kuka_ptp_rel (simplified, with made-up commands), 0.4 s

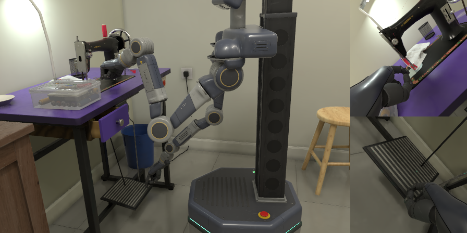R joints 18 14 -18 33 27 -15 -29, 454 -220 145, -8 -1 -100, 99 10 -8, 0, tips 33 78 95, 29 105 123, 5 40 64, -10 38 58, -22 38 54. L joints 12 56 -17 110 29 -102 5, 535 113 799, 34 -14 -93, -85 37 -36, 0, tips 33 -78 95, 29 -110 122, 5 -40 64, -10 -37 59, -22 -37 54. Torso joints 228. Base. Camera 107 1309 1067, 14 -94 -32, -99 -13 -5

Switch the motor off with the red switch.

R: PTP_REL {A1 -0.47, A2 1.49, A3 -1.05, A4 -3.49, A5 4.10, A6 1.93, A7 -2.69}
R: SET_index({index_x 0.1, index_y 1.4, index_z -0.7})
L: PTP_REL {A1 -0.02, A2 0.06, A3 0.00, A4 -0.15, A5 0.01, A6 0.04, A7 -0.02}
